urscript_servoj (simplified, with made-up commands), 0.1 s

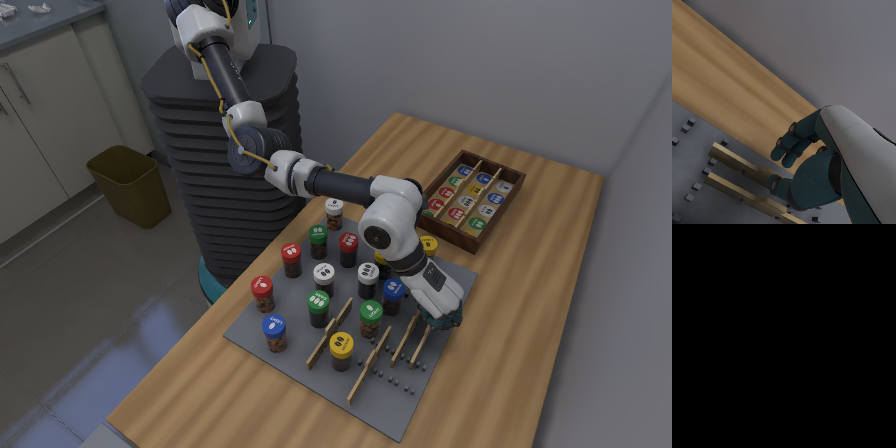R joints 37 44 57 33 -62 3, 532 -637 82, 0 0 -100, 91 -42 0, 14, tips 15 32 125, 24 61 126, 7 61 125, -10 40 66, -22 39 60. Torso joints 343. Base. Camera 406 -1070 757, -8 69 -72, 99 11 0
servoj([0.6502, 0.7694, 0.9874, 0.5841, -1.0759, 0.0450])
rq_move(219)
set_thumb([0.015, 0.032, 0.125])
set_index([0.024, 0.061, 0.126])
set_middle([0.007, 0.061, 0.125])
set_ring([-0.010, 0.040, 0.066])
set_little([-0.022, 0.039, 0.060])
set_torso([0.343])
set_base([0.000, 0.000, 0.0000])

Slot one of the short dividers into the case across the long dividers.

servoj([0.6482, 0.7525, 0.9440, 0.5767, -1.0315, 0.0292])
set_little([-0.021, 0.040, 0.059])
set_base([0.000, 0.000, 0.0002])
